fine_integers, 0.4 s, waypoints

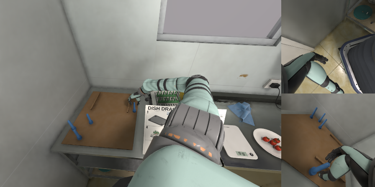R 371 -536 898, 0 0 -100, 93 36 0, 36, tips 13 15 104, 17 63 105, 4 64 105. L 86 275 537, -56 -40 -73, -67 -29 68, 81, tips 13 10 103, 18 -89 104, 3 -90 105. Base. Head -58 41. Camera 49 -74 1498, 38 -65 -66, -85 -52 2
37095,-53572,89824,-17693,-25935,-58,3597,1254,1504,10420,1747,6345,10506,383,6376,10499,8615,27489,53747,20544,-12735,-3777,8060,1276,1037,10330,1781,-8905,10425,345,-8954,10525,0,0,0,-10194,7085

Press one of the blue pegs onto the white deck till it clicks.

37124,-53554,84844,-17798,-25887,95,3068,1262,1559,10423,1745,6133,10505,383,6142,10499,8598,27512,53759,20534,-12729,-3787,8060,1268,1035,10330,1782,-8905,10426,344,-8954,10525,4,7,6,-10194,7085
